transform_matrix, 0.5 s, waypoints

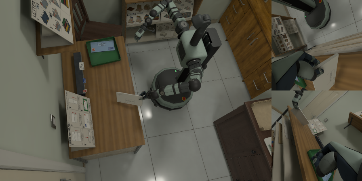R 467 -220 958, 28 22 -94, 74 58 35, 0, tips 18 37 67, 14 40 105, 5 36 62, -8 33 55. L 545 328 939, 75 8 -66, 42 70 57, 3, tips 13 -31 103, 20 -47 106, 3 -46 104, -11 -42 102. Base. Camera 814 878 2589, -14 -35 -93, -98 19 7
right matrix: -0.616 0.736 0.279 0.467 0.788 0.577 0.217 -0.220 -0.001 0.354 -0.935 0.958; gripper: 0.000; thumb: 0.018 0.037 0.067; index: 0.014 0.040 0.105; middle: 0.005 0.036 0.062; ring: -0.008 0.033 0.055
left matrix: -0.507 0.425 0.750 0.545 0.707 0.702 0.081 0.328 -0.492 0.571 -0.657 0.939; gripper: 0.003; thumb: 0.013 -0.031 0.103; index: 0.020 -0.047 0.106; middle: 0.003 -0.046 0.104; ring: -0.011 -0.042 0.102
base: 0.000 0.000 0.000

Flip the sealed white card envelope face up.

right matrix: -0.617 0.736 0.279 0.467 0.787 0.576 0.219 -0.221 0.000 0.354 -0.935 0.958; thumb: 0.018 0.037 0.068; index: 0.014 0.040 0.104; middle: 0.005 0.037 0.063; ring: -0.008 0.033 0.056
left matrix: -0.386 0.373 0.844 0.542 0.912 0.294 0.287 0.357 -0.141 0.880 -0.453 0.877; gripper: 0.000; thumb: 0.013 -0.051 0.095; index: 0.016 -0.029 0.097; middle: 0.004 -0.043 0.103; ring: -0.010 -0.036 0.099
